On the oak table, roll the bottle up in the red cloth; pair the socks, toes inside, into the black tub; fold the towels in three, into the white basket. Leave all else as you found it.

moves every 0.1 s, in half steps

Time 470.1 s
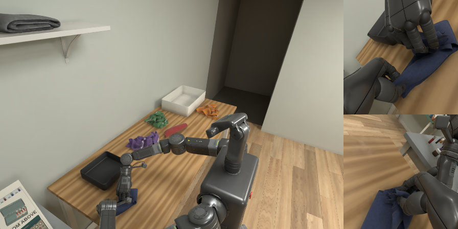C530 R450751441500600500498500400000t515551620i523561627m502558626r487551622l473553609e520682480 L430756416500600500550500413000t515455621i516440625m503441624r487445622l472443609e465687323

hold
hold
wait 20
R514492506 L502498500500496500500
R526484511 L502498500500492500500
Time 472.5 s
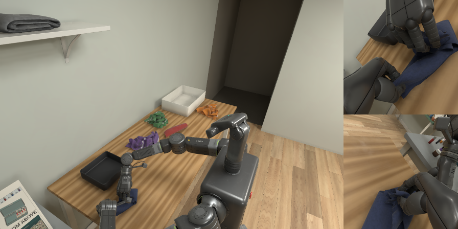C530 R451750441500600500498500400000t515551620i523561627m502558626r487551622l473553609e520682481 L430756416500600500551500414000t515455621i516440625m503441624r487445622l472443609e465687323

R538476521 L502498502500488500500
R545474525 L502498502500488502500
R551472527 L502498500500486502500
R553472525 L502500500500484500500
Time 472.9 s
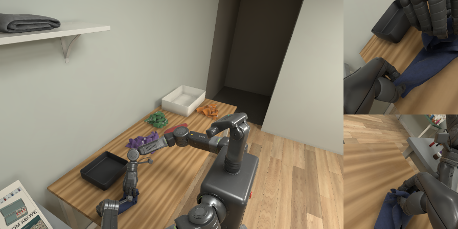C530 R460746446499600500498500400000t515551620i523561627m502558626r487551622l473553609e526678494 L430756417499600500558501419000t515455621i516440625m503441625r487445622l472443609e465688323

R555478523 L502498500500482500500
R554484521 L502498500500484500500
R554494519498500498500 L502498500500484500500
R554500517 L502500500500482500500
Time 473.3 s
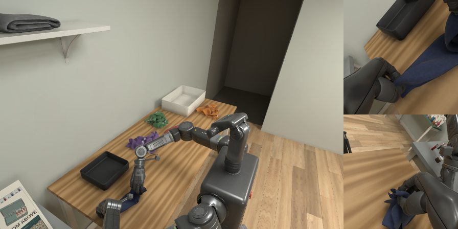C530 R470743449500600500498500400000t515551620i523561627m502558626r487551622l473553609e533675504 L430757416500600501567501426000t515455621i516440625m503441625r487445622l472443609e465689324

R556508515498498498500 L502500502500480502500
R560512513e537498535 L502498500500480502500t506469481
R562516511498496500500e537500533 L504498500500480502500
R562518511496496500500e537504531 L504500500502480502500
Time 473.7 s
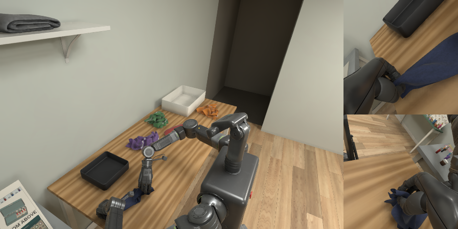C530 R481746452500600499500499400000t515551620i523561627m502558626r487551622l473553609e541675511 L430757416499600501576501435000t515455621i516440625m503441625r487445622l472443609e466691324

R560522511496494500500 L504500502502482504500
R558522511 L502498502502484504500m501512495
R552520513498496500500 L502498502500488502500
R548518515 L502498502500492500500l500501500
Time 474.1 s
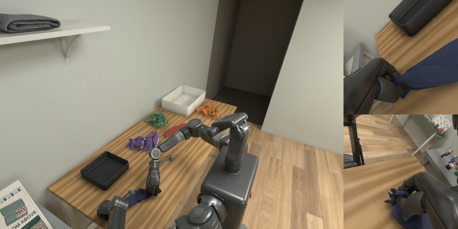C530 R491750454500600497503497400000t515551620i523561627m502558626r487551622l473553609e548677516 L430757417497600502582503443000t515455621i516440625m503441625r487445622l472443609e466693325

R542516517 L504498504500496500500
R540516517 L506498506
R536516515 L508500510
R534516515 L510498516
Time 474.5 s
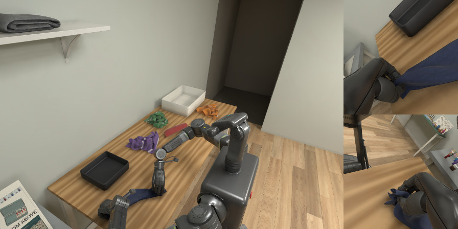C530 R498754457500600497503497400000t515551620i523561627m502558626r487551622l473553609e554679520 L431757418497600502583503444000t515455621i516440625m503441625r487445622l472444609e466694326

R532514517e524500513 L512498520
R530512519e522498514 L515498524e494502520
R529510523e524498511 L517498526e492502522
R525506525 L517498528
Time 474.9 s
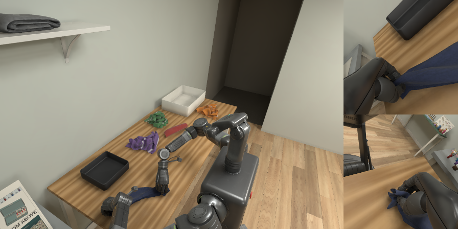C530 R504756461500600496503496400000t515551620i523561627m502558626r487551622l473553609e559679523 L433757423497600502583503444000t515455621i516440625m503441625r487445622l472444609e465695330

R525504531 L519498532
R525502537 L521498534
R527500545 L525498541
R529500549 L527498545
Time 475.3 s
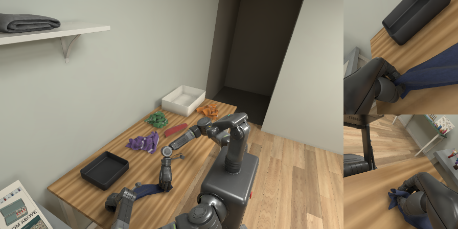C530 R508757468500600496503496400000t515551620i523561627m502558626r487552622l473553609e566679525 L437758430497600502583503444000t515455621i516440625m503441625r487445622l472444609e465697336

R529500551e540492515 L529498549
R529500547e532492511 L527498547
R525500541 L525498541
R521500534 L521498534
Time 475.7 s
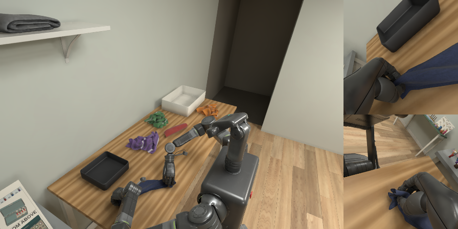C530 R513757477500600496503496400000t515551620i523561627m502558626r487552622l473553609e573678528 L442758439497600502583503444000t515455621i516440625m503441625r487445622l472444609e464699344

R512500520 L512498520
R504498508
hold
hold
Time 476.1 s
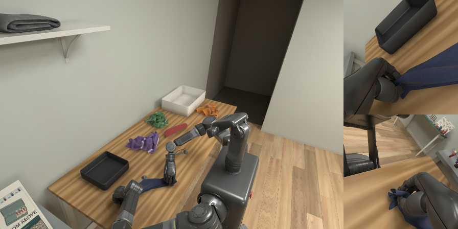C530 R514757479500600496503496400000t515551620i523561627m502558626r487552622l473553609e575678528 L443758441497600502583503444000t515455621i516440625m503441625r487445622l472444609e464700347

hold
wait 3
R502500498
R502502498t505522487i497476490m502488495r500501500l499501500 Lt505471483i504522491m501511495
R502504498t502505498i498487495m502494498r500504500l499505500 Lt504479490i504518494m501509497r500499500l500499500
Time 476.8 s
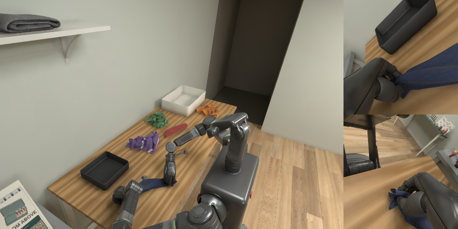C530 R514758479500600496503496400000t515550620i522561627m502558626r487552622l472553609e575678528 L443758440497600502583503444000t518455621i523440625m503441625r487445622l472444609e464700347

R500504498t501488503i498495498m502499499r500506500l500506500 L502500498t500497499i502507498m501502499r500495500l500495500
Rt500482504i498500498m502503499r500509500l500508500 Lt497511503i496500500m501498500r500493500l500493500
Rt500480504m502504499l500507500 Lt497513503i498499500m501497500l500494500
Rt499484503l500505500 Lt498513502
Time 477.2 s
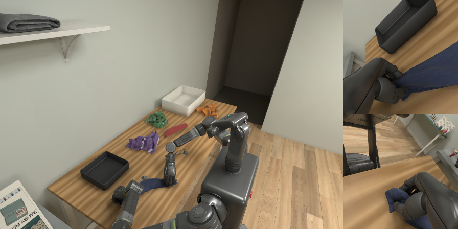C530 R514758479500600496503496400013t515533624i521560625m504561625r487561622l472562609e575678528 L443758440497600502583503444010t515465624i521440625m504439625r487439622l472437609e464700347

Rt500492501i500503500m501504500r500503500l500504500 Lt498510501i500498500m500498500r500498500l500498500
Rt500493501i500504500m500505500r500503500l500503500 Lt499510501i500497500m500497500r500497500l500496500
Ri500504500 Ll500497500
Ri500503500
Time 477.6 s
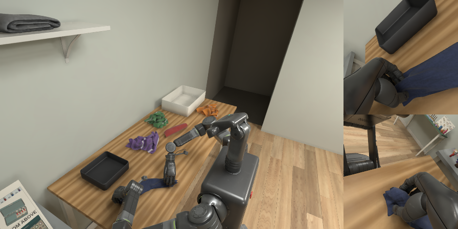C530 R514758479500600497503497400023t515528625i521564625m505566625r487564622l472566609e575678528 L443758440497600502583503444022t514474625i521437625m504436625r487436622l472434609e464700347

Rt500494500i500503500m499503500r500503500l500504500 Lt500505500i500497500m500497500r500497500l500497500
Ri500502501m499501501 Li500497500
Lt501504500
Rt500501500i500501500r500499500l500499500 Lt501502500
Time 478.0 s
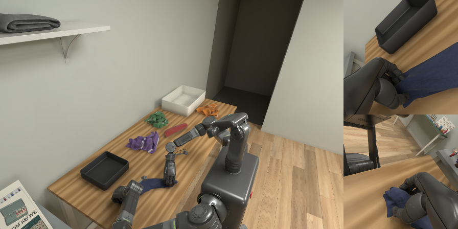C530 R514758479500600497503497400028t515524624i521567626m504567626r487567622l472569609e575678528 L443758440497600501583503444028t514477624i521434625m504434625r487433622l472431609e464700347

Rt501509499i500497499m500499499r500496500l500496500 Lt501501500
Rt501516497i500494498m500497498 Lt501500500
Rt501516496 Lt501502500i500497500m500497500r500497500l500497500
Rt500507498i500498499m500499499r500501500l501500500
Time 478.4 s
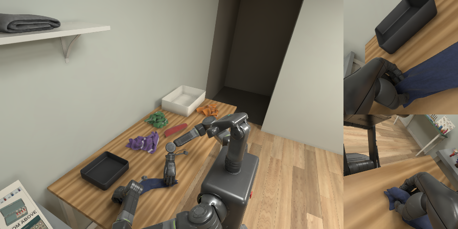C530 R514758479500600497503497400009t516539621i521562624m504565624r487563622l472565609e575678528 L443758440497600501583503444029t514477624i521432625m504432625r487432622l472430609e464700347

Rt500493501i500504501m500503501r500504500l500504500
Rt499485503i500507501m500505501r500506500l500506500 Lt501501500
Ri500507502r500505500
Lt501500500
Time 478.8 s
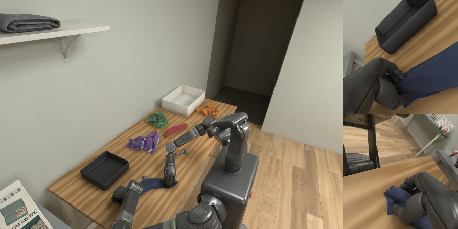C530 R514758479500600496503496400027t515527624i521568625m504569625r487569622l472571609e575678528 L443758440497600501583503444032t515477624i521431625m504431625r487430622l472429609e464700347

Rt500493501i500503500m500502500r500503500l500503500 Lt501503500i500497500m500497500r500497500l500497500
Rt500493501i500503500m500503501r500503500l500503500
Rt500493501 Lt501503501
Rt500494500
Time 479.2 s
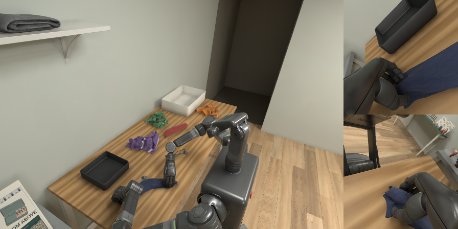C530 R514758479500600497503497400035t515522624i521571625m504572626r487572622l472574609e575678528 L443758440497600502583503444036t515479624i521428625m504428625r487428622l472426609e464700347

Rt500494500i500502500m500502500r500502500l500502500 Lt501504501i500497500m500497500r500497500l500497500
Rt500493500i500503500m500503500r500503500l500503500 Lt500505500
hold
hold
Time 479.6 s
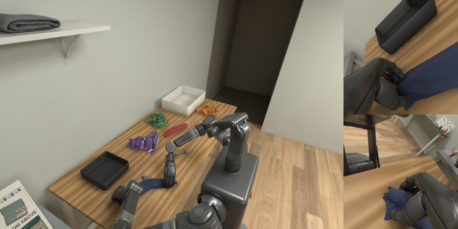C530 R514758479500600497503497400044t515516624i521575625m504575626r487575622l472577609e575678528 L443758440497600501583503444042t515482624i521425625m504425625r487425622l472423609e464700347

Rt501495500i500503500m500503500r500503500l501503500 Lt500505500i500498500m500498500r500498499l500497500
Rt501495500l501504500 Lt500505500i500497500m500497500r500497499
Lt500505500
Rl500501500
Rt500496500i500503500m500503500r500504500l500503500 Lt500505500i500497500m500497500r500497500l501497500
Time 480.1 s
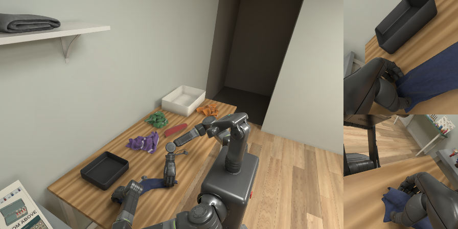C530 R514758479500600497503497400049t515513624i521577626m504577626r487577622l473580609e575678528 L443758440497600501583503444049t515486624i521422625m504422625r487422621l472420609e464700347

Rt500496500
Lt500504500
Ll500499500
R502498500t500497500i500502500m500502499r500501500l500502500 L500496498t500503500i500498500m500498500r500498500l500498500
R502490500 L500488498
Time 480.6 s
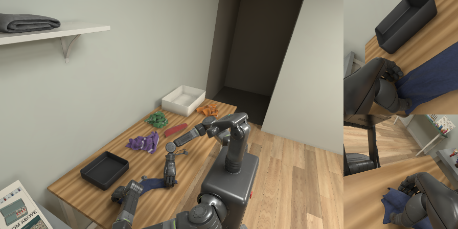C530 R514758479500600497503497400056t515510624i521581625m504581625r487581622l473584609e575678528 L443758440497600501583503444056t515490624i521419625m504419625r487419621l473416609e464700347

R502478500t500497500i500503500m500503500r501502500l500502500 L502476498t500503500i500497500m500497500r500497500l500498500
R502460500t500499500 L502460500e490478498
R502448502i500503500m500503500r500503500l500502500 L504448500t500501500i500498500m500498500r500497500l500498500
R502444502t500501500 L504446500t500499500l500498500
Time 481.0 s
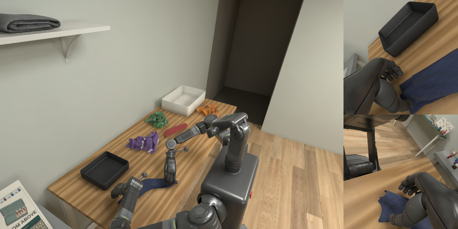C530 R514751479500600497503497400061t515508624i521584626m503584625r488584622l472586609e576675529 L444750441497600502583503444060t515492624i521417625m504417625r487416621l473414609e463697346

R502448506e512472506 L506450500i500499500m500499500
R504454512500504500500 L510460502500504500500
R506460522500510498500t500501500m501499500 L516468506500508500500i500499500m500499500
R511462538502518498500 L526474511500514500500
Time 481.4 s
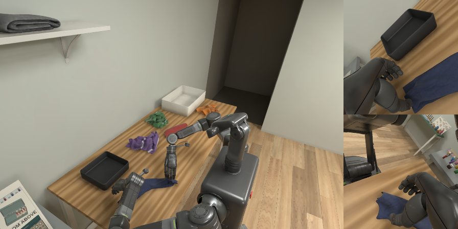C530 R515742482500600497499497400061t515509624i521584625m504584625r487585622l472587609e580671530 L446743441497600502581503442060t515491624i521416625m504416625r487415621l473413609e462694346

R515464552502524500500 L536476517500518498500
R517464564502532500500 L551478523498524498500
R520466572502536500500i500499500l500499500 L557478527498528498500
R520468578502540498500 L563480529498532498500
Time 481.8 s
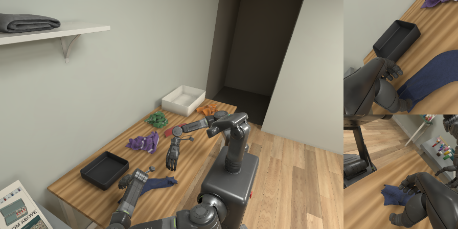C530 R518736495500600498478498402060t515509624i521584625m504584625r487585622l473586609e591668531 L455739446498600501571502429060t515491624i521416625m504415625r487415621l473413609e461692349

R518470580504542498500e564482499 L567482531500534498500e495488524
R518474578504542498500e558484497 L569486532500536498500
R516478572504538500500t500501500r500499500e550486497 L569488532498534498500t500501500i500499500m500499500l500499500
R513482562502534500500 L567490533500530498500
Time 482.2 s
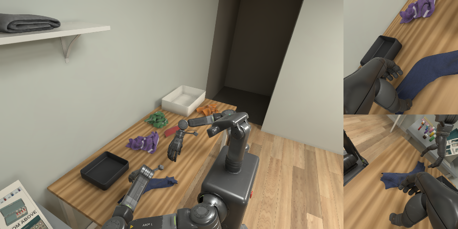C530 R521732510500600500453500412059t515510624i521584626m504584625r487584622l472586609e603665531 L468737453499600500553500415061t515491624i521415625m504415625r487415621l472412609e460690354

R509486552502530500500 L567496531500528498500
R505486540502524500500 L565494533502526500500
R503492532502520500500 L565500533500524500500
R503496528500518500500 L569506534500522500500
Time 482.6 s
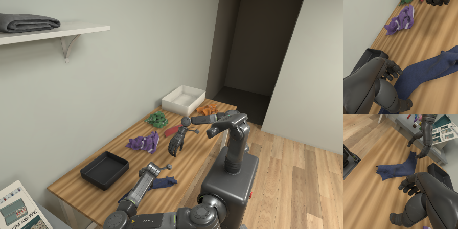C530 R522730518500600500439500420059t515510624i521584626m504584625r487584622l472586609e608665530 L481737459500600500538500407062t515492624i521415625m504415625r487415621l472412609e461692361

R501496526500516500500 L571508536502522500500e513506548
R501494524500514500500 L575510538502522500500
R500494522500514500500 L577510540502522500500
R500496520500514500500 L577514538502522500500
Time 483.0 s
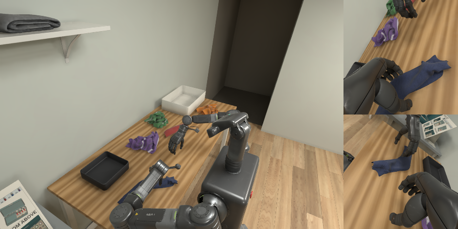C530 R522730523500600500432500427059t515510624i521584626m504584625r487584622l472586609e610664530 L495739467500600501524501403062t515492624i521415625m504415625r487415621l472412609e464694371

R500496520502514500500 L571512538504520500500
R500496518502512500500 L567512535504518500500
R500496514500510500500 L563512533502518500500
R498496512500508500500 L553510527502516502500e517504542
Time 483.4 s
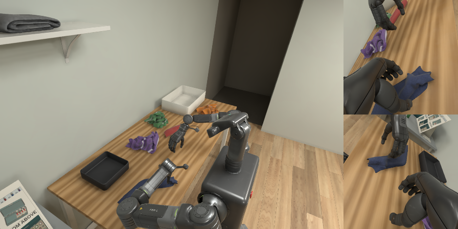C530 R522729527500600500426500432059t515510624i521584626m504584625r487584622l472586609e611664530 L508742474500600502511502401062t515492624i521415625m504415625r487415621l472412609e468697380

R498496510500508500500 L543506523502512502500
L526502513
R500496500
hold
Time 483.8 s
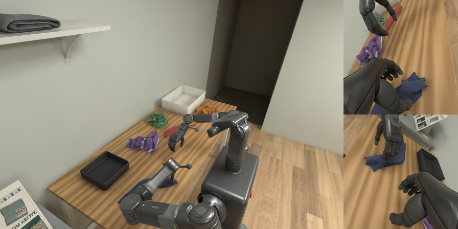C530 R522729528501600500424500434059t515510624i521584626m504584625r487584622l472586609e611665530 L512743477499600503507503400062t515492624i521415625m504415625r487415621l472412609e470697385

L500498496
hold
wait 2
R500498496 L500498496
R500498494
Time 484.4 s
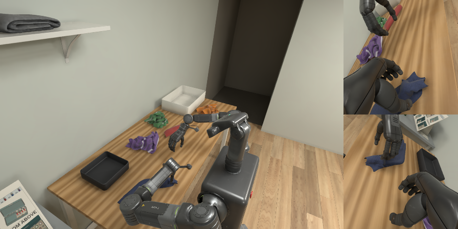C530 R522729528500600500425500434059t515510624i521584626m504584625r487584622l472586609e611665530 L512743477499600503507503400062t515492624i521415625m504415625r487415621l472412609e470697384

hold
hold
hold
L498508502500494500500t500498500i500501500r500501500l500501500
L498518508500486498500t500497500i500503500m500503500r500502500l500503500
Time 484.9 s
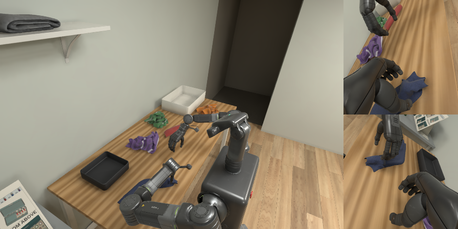C530 R522729528500600500425500434059t515510624i521584626m504584625r487584622l472586609e611665530 L512743477499600503509503400062t515492624i521415625m504415625r487415621l472412609e470698384

L498530512500478498500t500492500i500504500m500502500
L498534516502476500500t500498500i500502500m500502500r500502500
L500538512500478500500t500495500i500503500m500502500l500501500
L500536510500482500500t500492500i500505500m500504500r500502500l500501500
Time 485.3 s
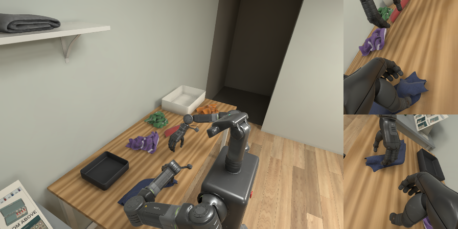C530 R522729528501600500425500434059t515510624i521584626m504584625r487584622l472586609e611665530 L511750480500600503523503403054t515487624i521418625m504417625r487417621l472415609e474703387

L500530504t500501500i500501500m500502500l500501500
L500526500t500503500m500501500l500501500
L500522498
L500522496t500502500l500501500
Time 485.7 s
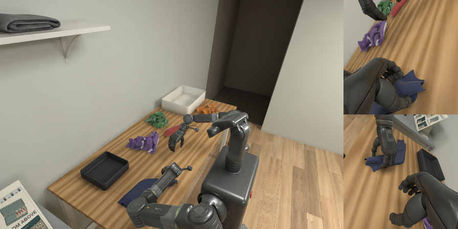C530 R522729528501600500425500434059t515510624i521584626m504584625r487584622l472586609e611665530 L511756481500600503527503404052t515486624i521420625m504419625r487419621l472417609e476706387

L500518498
L500514498
hold
hold
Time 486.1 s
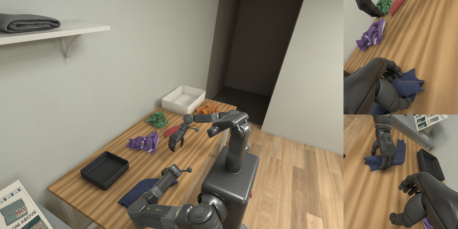C530 R522729528500600500425500434059t515510624i521584626m504584625r487584622l472586609e611664530 L511758481500600503527503404053t514487624i521419625m504419625r487419621l472417609e477708387

hold
Lt501498500i500502500m500502500r500502500l500502500
Lt501490499i500505499m500503499r500506500l500506500
Lt502479497i500510499m500506499
Lt502472494i499513498m500507498r500505500l500504500
L500502498t501485497i500508499m500506499r500505500l500504500
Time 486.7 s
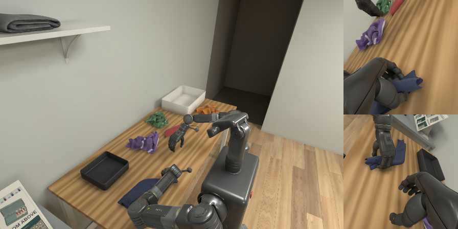C530 R522729528500600500425500434059t515510624i521584626m504584625r487584622l472586609e611665530 L511759481500600503527503404022t516465621i521431624m504426624r487425621l472423609e477708387

Lt500500501i500503500m500504500r500507500l500506500
Lt499508503m500503501r500507500l500507500
Lt499508503i500499501
Lt500507502i500498501m500500501r500501500l500501500
Lt500510502i500496501m500497501r500496500l500495500
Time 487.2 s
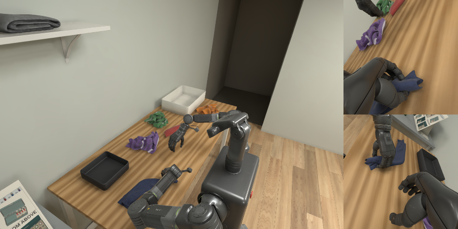C530 R522729528500600500425500434059t515510624i521584626m504584625r487584622l472586609e611665530 L511759481499600503527503404024t515469623i521431625m504429625r487432621l472430609e477708387

Lt500511502i500495501m500496501r500493500l500493500
Lt500511501l500494500
Lt500511501i500497500m500497500
Lt500510501
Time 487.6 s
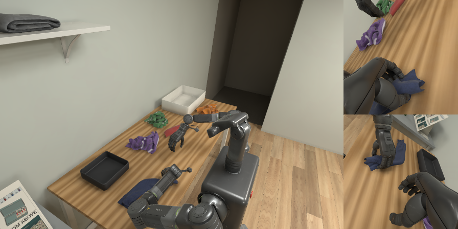C530 R522729528500600500425500434059t515510624i521584626m504584625r487584622l472586609e611665530 L512758481500600503527503404036t515477624i521426626m504426625r487425621l472423609e477708387

Lt500509501m500498500
Lt500503501m500499500r500502500l500502500
Lt501492499i500504499m500502499r500505500l500505500
Lt502482497i500509499m500505499
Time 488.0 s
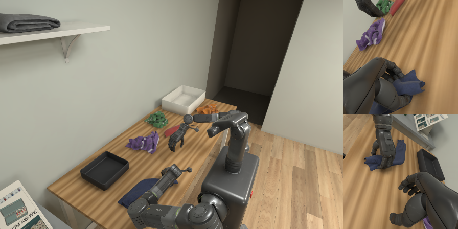C530 R522729528500600500425500434059t515510624i521584626m504584625r487584622l472586609e611665530 L512758481500600503527503404040t515480624i521426625m504424625r487427621l472425609e477708387

Lt503474493i500513497m500507498
Lt503474491i500513497m500508498r500502500l500502500
Lt501484495i500510498m500507499r500504500l500504500
Lt500499501i500503500m500503501r500505500l500505500
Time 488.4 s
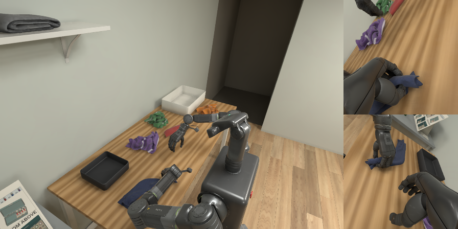C530 R522729528501600500425500434059t515510624i521584626m504584625r487584622l472586609e611665530 L511759481500600503527503404004t517455618i521437623m504433623r487431621l472429609e477708387

Lt499504503i500501500
Lt499508503i500499500m500499501r500501500l500501500
Lt499513504i500496501m500497501r500498500l500497500
Lt499516504i500493502r500496500l500496500
